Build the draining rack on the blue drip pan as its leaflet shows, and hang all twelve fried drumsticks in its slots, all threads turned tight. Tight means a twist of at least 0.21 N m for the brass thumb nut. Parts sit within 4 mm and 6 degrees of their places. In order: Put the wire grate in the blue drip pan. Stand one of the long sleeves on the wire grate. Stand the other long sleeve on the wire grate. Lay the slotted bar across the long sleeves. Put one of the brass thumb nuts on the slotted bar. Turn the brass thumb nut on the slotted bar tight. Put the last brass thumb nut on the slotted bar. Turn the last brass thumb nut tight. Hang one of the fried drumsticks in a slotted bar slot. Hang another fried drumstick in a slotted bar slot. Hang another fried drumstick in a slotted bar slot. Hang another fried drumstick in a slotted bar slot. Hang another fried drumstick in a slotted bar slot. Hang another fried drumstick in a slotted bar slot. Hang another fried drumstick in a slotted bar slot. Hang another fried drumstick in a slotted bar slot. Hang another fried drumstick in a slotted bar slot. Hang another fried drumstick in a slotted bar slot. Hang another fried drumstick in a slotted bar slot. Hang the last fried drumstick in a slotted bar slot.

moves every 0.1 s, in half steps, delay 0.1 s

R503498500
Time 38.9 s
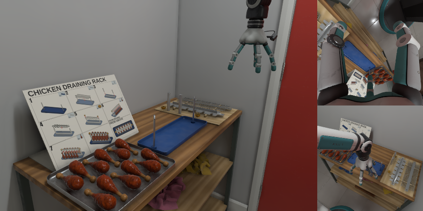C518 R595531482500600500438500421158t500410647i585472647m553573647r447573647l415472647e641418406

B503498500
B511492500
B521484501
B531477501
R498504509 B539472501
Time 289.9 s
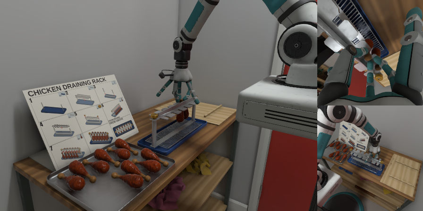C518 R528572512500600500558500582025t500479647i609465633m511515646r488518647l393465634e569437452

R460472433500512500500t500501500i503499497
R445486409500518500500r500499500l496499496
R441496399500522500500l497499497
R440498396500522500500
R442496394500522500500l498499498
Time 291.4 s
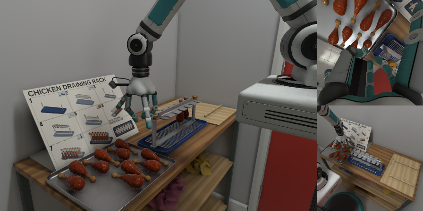C518 R483574433500600501582499558025t500480647i613464629m512516646r488516647l387463629e548436416

R449546405499474502500
R450548406499472502500
R458556419499476502500
R467562438499482502500
R482556464499490502500
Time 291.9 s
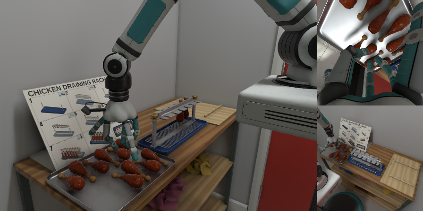C518 R468590406500600501566499575025t500480647i613464629m512516646r488516647l387463629e533449406

R495544486499496502500
R501522498
hold
R502498501
hold
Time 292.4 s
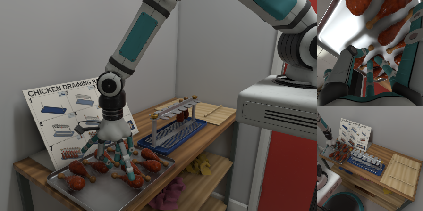C518 R467597404500600500564500576025t500480647i613464629m512516646r488516647l387463629e530453405

R503502500
R504516501500498500500
R504534501500496500500
R504542501
R503540500
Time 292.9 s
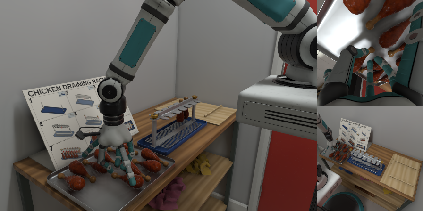C518 R468603404500600500563500577025t500480647i613464629m512516646r488516647l387463629e527457405

R503532500
R504524501
R504512501
hold
hold
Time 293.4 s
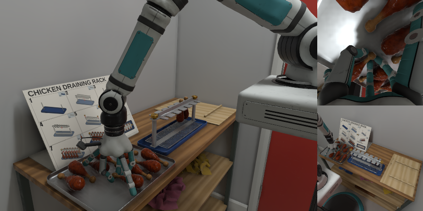C518 R468609404500600500563500578025t500480647i613464629m512516646r488516647l387463629e525461405

hold
Rt500499500
R502498501
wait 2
Rt500502500m499499500r502499500
Rt500505500m497496500r503496500
Rt500505500r503496500
Rt500505500m497496500r503496500
Rt500500499m500500499r503496500
Rt500503499m499497499r501498499
